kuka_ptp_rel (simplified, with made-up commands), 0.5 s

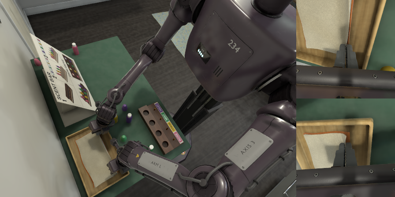R joints 13 9 -32 72 -14 -62 132, 519 -89 33, 29 2 -96, -95 -6 -29, 2. L joints 70 17 -125 73 -37 -22 60, 506 109 31, 29 2 -96, -95 -6 -29, 2. Torso joints 914. Base. Camera 528 200 909, -34 -36 -87, -88 45 15

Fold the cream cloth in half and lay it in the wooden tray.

R: PTP_REL {A1 -0.09, A2 -0.03, A3 0.19, A4 0.25, A5 -0.17, A6 -0.29, A7 -0.01}
R: GRIP(22.1)
L: PTP_REL {A1 0.31, A2 0.18, A3 0.22, A4 0.38, A5 -0.42, A6 0.07, A7 0.09}
L: GRIP(22.0)
